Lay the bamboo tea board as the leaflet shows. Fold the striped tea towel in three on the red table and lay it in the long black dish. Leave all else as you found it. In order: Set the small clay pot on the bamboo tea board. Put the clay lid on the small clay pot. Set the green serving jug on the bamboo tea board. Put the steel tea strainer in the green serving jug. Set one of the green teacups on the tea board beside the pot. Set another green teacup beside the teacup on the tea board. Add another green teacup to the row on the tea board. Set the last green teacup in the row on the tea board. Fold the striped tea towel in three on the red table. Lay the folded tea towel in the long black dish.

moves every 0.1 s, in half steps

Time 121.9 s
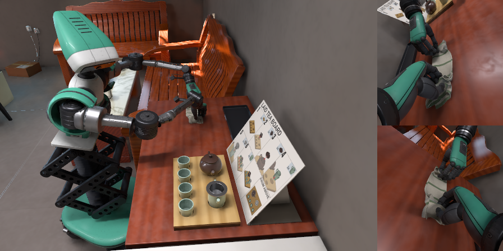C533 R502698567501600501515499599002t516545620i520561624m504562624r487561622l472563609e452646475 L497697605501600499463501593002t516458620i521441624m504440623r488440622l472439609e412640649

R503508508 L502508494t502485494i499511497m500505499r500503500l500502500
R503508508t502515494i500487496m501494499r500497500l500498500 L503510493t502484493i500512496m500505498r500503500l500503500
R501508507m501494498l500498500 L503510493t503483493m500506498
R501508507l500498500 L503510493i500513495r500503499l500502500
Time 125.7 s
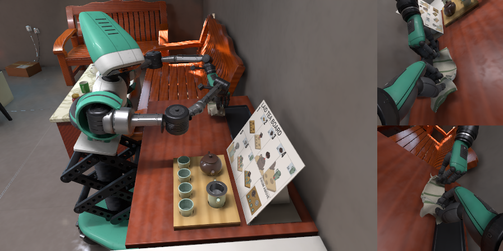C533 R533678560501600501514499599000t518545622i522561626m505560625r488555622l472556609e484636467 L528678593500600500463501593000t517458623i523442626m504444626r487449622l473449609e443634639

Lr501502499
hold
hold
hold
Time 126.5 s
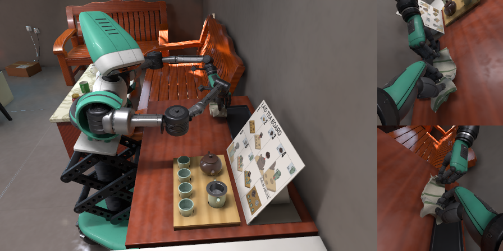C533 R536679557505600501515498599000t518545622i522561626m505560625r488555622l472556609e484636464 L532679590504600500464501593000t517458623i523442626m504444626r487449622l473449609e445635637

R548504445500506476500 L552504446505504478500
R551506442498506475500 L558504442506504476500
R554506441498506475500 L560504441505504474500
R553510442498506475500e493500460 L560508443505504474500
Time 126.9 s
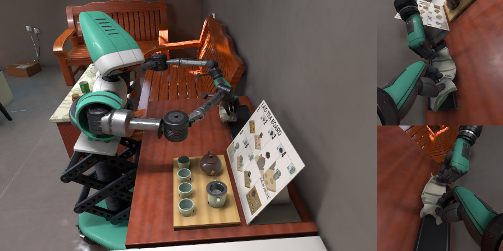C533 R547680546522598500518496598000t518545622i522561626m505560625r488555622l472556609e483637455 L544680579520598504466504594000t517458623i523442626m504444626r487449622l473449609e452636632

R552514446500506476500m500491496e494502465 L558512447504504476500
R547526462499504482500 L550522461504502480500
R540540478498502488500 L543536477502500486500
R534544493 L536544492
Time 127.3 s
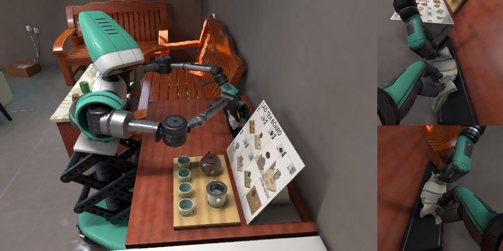C533 R557685537534594499520494598000t517545622i522561626m504560625r488555622l472556609e482639452 L555684570533594506469505595000t517458623i523442626m504444626r487449622l473449609e458639625

R530540500 L533542499e522514475
R528536501500502500500 L528538501
R523534501 L524534500
R515528500 L515530500
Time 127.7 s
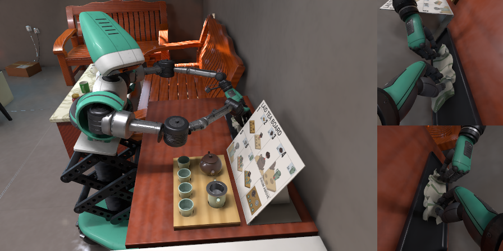C533 R563693538534594498520494598000t517545622i522561626m504560625r488555622l472556609e482643458 L561692570534594505469506595000t517458623i523442626m504444626r487449622l473449609e462642620

R506524501 L508524501
R500516500 L501518503
Rr500499500
L499512502
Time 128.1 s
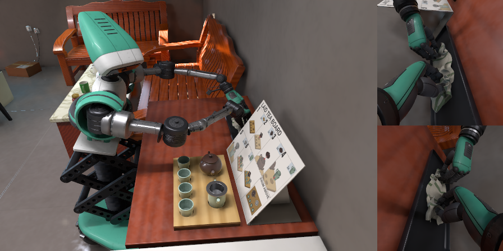C533 R564695538535594499520494598000t517545622i522561626m504560626r488555622l472556609e482645459 L562694570535593505469507595000t517458623i523442626m504444626r487449622l473449609e463644619

hold
hold
Rt501517492i498485494m500492496 Lt501478490i497517493
R503508499t501514494i498486495m500493497 L498508504t500488495i497511495m500505497r500498499l500496500
R502508494t500508497i499489496m500495498r500501499l500501500 L499508506t499502500i498502498m500499499r500493499l500493500
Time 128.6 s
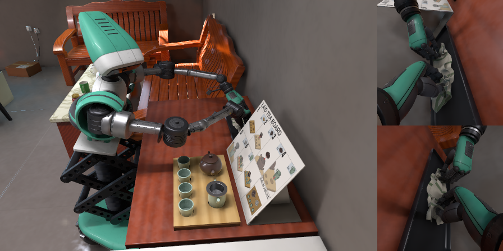C533 R564696538535594499520494598000t516545622i521561626m504560626r487554622l472556609e482645459 L562694570535594505469507595000t516458623i522441626m504444626r487449622l473448609e463644619

R500506491t499497501i500495498m500498499r500504500l500505500 L498508510t499506501i499501499m500498499l499493500
R499506487t499488503i500502500m500502500r500508500l500506500 L497508512t499512502i500496500m501493500r500490500l500494500
R498504488i499500500m500501500r500506500l500506500 L497506512t499509501i500497500m500496500r500496500l500494500
R499504487t500484502i500506500m500506500r500508500l500508500 L498502510t499513500i500492499m500491500r500493500l500492500
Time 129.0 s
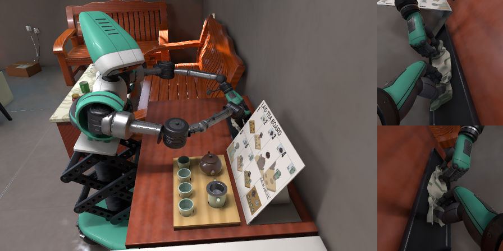C533 R564696536535594499520494598009t515537624i521561626m504561625r487561622l472561609e482645457 L562695572535594505469506595014t515467624i521439626m504438625r487439621l472440609e462644620

R499504487t500490501i500502500m500501500r500502500l500503500 L497502512t500507500i500496500m500496500r500498500l500495500
R499506487t501485500i500507499m500506499r500506500l500507500 L497502512t500511500i499492500m501491500r500493500l500492500
R498506488t501490501i500503500m500502500r500501500l500502500 L498502510i499494500m500495500
R497506488t502486500i500509499m500507500r500507500l501507500 L498502510t501510500i499492499m500495500r500493500l500493500
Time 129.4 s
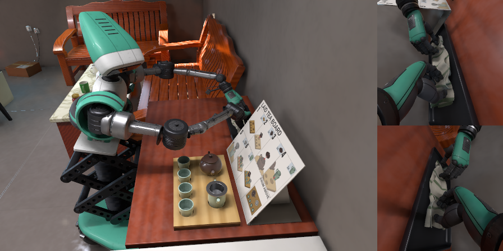C533 R564696534535594498520494598026t513525624i521567625m504566625r487566622l472568609e482645455 L561696574535594505469506595032t514478624i520431625m504430625r487433621l472431609e461644621

R497506486i500505500m500504501r500504500l501504500 L498502510i500493499r500495500l500495500
R499506487t504487500i500506500m500507500r500507500l500507500 L498502510t501508499i501496500m500497500r500495500l500495500
R499506487i500502501 L498502510t501508500i501498501m500496500r500494500l500494500
R498506488t504489500i500504500m500506499r500506500l500506500 L498502510t502507500m500496500
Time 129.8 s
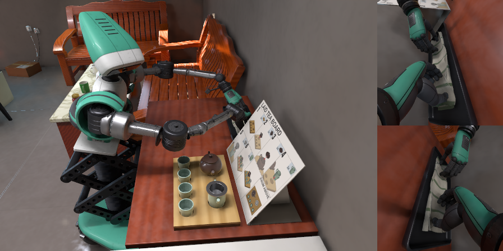C533 R563696532535594498520494598042t514516624i521574625m504573625r487573622l472575609e481646453 L561696576535594506468506595045t514485623i521424625m504427625r487426621l472424609e460644622

R497508486t504491500i500503500m500504500r500505500l500505500e499496487 L498502510t502507500i500497500m500495500r500495500l500495500
R497508486t504489500i500505500m500505500r500505500l500506500 L500502511i500497500m500496500r500496500l500496500
R498508484t504489500i500504500m500504500r500504500 L500504511t501506500i500497500m500496500r500496500l500496500
R500508485t504487500i500505500m500505500r500505500l500505500 L499504513t501507500i500496500m500496500r500496500l500496500
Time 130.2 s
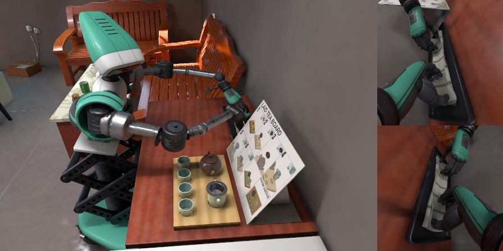C533 R563696530535594498520494598051t515513623i521578625m504578625r487579622l472581609e481645451 L560696578535594506469506595052t515488623i521421625m504421625r487421621l472418609e460645623

R500510485t504488501 L497504512
R500510485 L499504513t501506501
R498506484t503489501 L499502513
R500488485 L500482511e498486506
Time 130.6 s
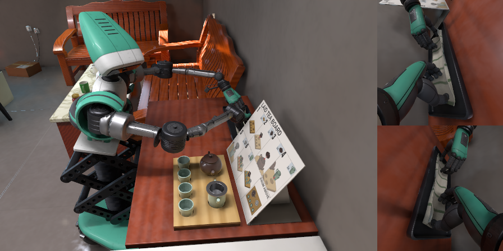C533 R563696528535594498520494598056t516511624i521582625m504581625r487582622l472585609e481645449 L560695580535594506469506595053t516487624i521418625m504418625r487418621l472416609e459645624

R500462491 L499458508e496478509
R490434498502500501500t499500500 L490434502499500502500t500503500e494470513
R474426495501498503500t497508500 L475428502498500504500t499496500e487470520
R447426486500498509500t497509500 L447428506499502508500t499495500e470468535
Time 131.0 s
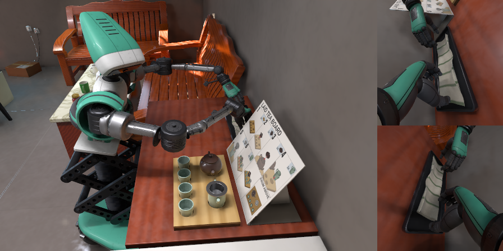C533 R561685526534594498520494598062t517505624i521582625m504582625r487582622l472585609e480640445 L558685581533594505468506595060t516493624i521418625m504418625r487418621l472416609e457639626

R425430481503498514500t498507500 L424434510497502512500t499495500
R416436479502500516500 L414440513496500514500
R417440479503500514500 L416444512496500514500
R433454484502498512500t500501500e482476462 L433456508497500512500
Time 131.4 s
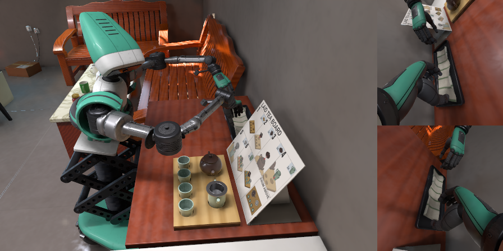C533 R545672522526597500521495598055t515511624i521582625m504582625r487582622l472585609e476634434 L541672583526597504468505595055t515489624i521418625m504418625r487418621l472416609e447634636

R453470488500498509500 L452470505498500510500
R476484494499500506500 L477486503
L493498501
L500500500499502502500
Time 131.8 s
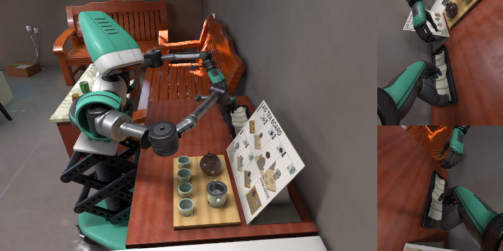C533 R538668521522598500521495598055t515512624i521582625m504582625r487582622l472585609e475632430 L535668584522598503468504595055t515488624i521418625m504418625r487418621l472416609e444633638

hold
hold
hold
hold
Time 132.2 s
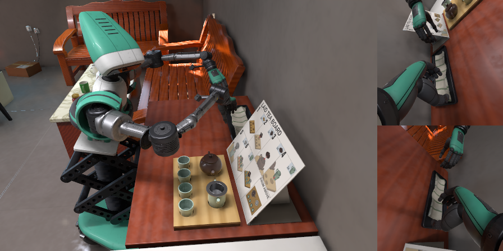C533 R538668521522598500521496598055t515512624i521582625m504582625r487582622l472585609e475632430 L535668584521598502469505595055t515488624i521418625m504418625r487418621l472416609e444633638

hold
hold
hold
hold
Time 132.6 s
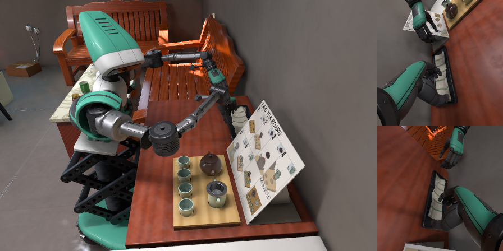C533 R538668521522598500521496598055t515512624i521582625m504582625r487582622l472585609e475632430 L535668584521598502469505595055t515488624i521418625m504418625r487418621l472416609e444633638

hold
hold
hold
hold
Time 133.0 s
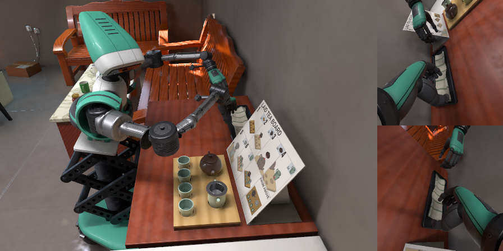C533 R538668521522598500521496598055t515512624i521582625m504582625r487582622l472585609e475632430 L535668584521598502469505595055t515488624i521418625m504418625r487418621l472416609e444633638

done
